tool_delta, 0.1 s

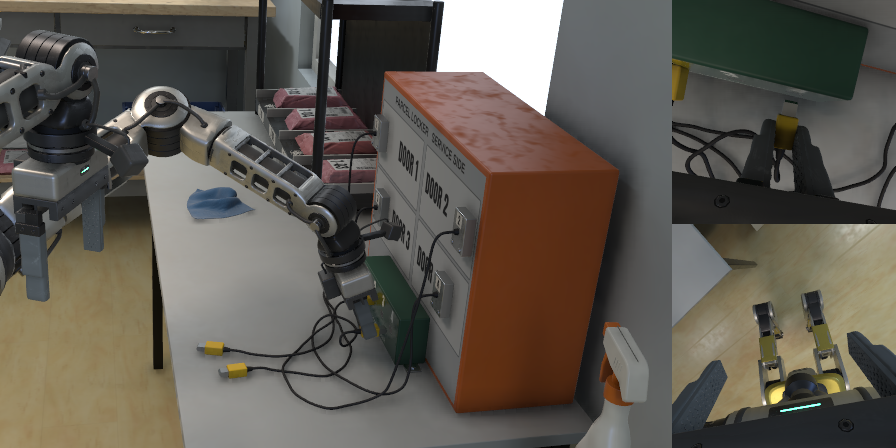R -249 452 883, 0 100 0, -22 0 -97, 110. L 98 729 1270, 33 94 8, 24 0 -97, 17. Base. Camera 782, 3 40 91, 100 -7 0

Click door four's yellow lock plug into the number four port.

R500500500 L509500503500500500483 B500500500
